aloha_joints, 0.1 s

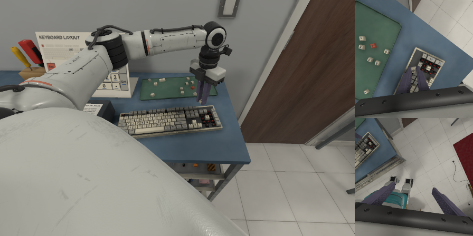R joints 161 40 -116 100 -36 106 -125, 314 -200 1265, 0 0 -100, 0 -100 0, 128. L joints 85 42 -84 79 86 -92 28, 546 277 929, 0 0 -100, -14 -99 0, 17. Torso joints 371. Base. Head 41 49. Camera 129 52 1338, 50 44 -75, 66 -75 0
[1.490, 0.740, -1.468, 1.370, 1.500, -1.610, 0.486, 0.14, 2.801, 0.697, -2.023, 1.743, -0.627, 1.843, -2.182, 1.00, 0.371, 0.000, 0.000, 0.000, 0.720, 0.849]

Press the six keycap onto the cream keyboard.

[1.484, 0.690, -1.469, 1.410, 1.494, -1.609, 0.279, 0.07, 2.801, 0.697, -2.023, 1.742, -0.627, 1.843, -2.182, 1.00, 0.371, 0.000, 0.000, 0.000, 0.720, 0.849]
